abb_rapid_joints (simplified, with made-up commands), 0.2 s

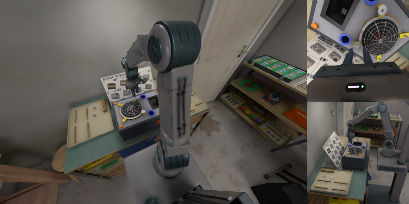R joints 16 16 21 112 -7 53 -30, 496 19 1094, 0 0 -100, -63 78 0, 29. Torso joints 592. Base. Camera -7 118 1599, 58 -27 -77, -42 -91 0
MoveAbsJ [15.9,16.0,21.4,112.3,-7.3,53.0,-29.6], v10, fine, tool0;
g_MoveTo 29.4;
Set_torso [592.1];
Set_base [0.0,0.0,0.0];

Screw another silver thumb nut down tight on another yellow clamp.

MoveAbsJ [14.3,17.1,23.4,108.6,-6.3,55.7,-31.7], v200, fine, tool0;
g_MoveTo 32.4;
Set_base [0.1,0.0,0.0];
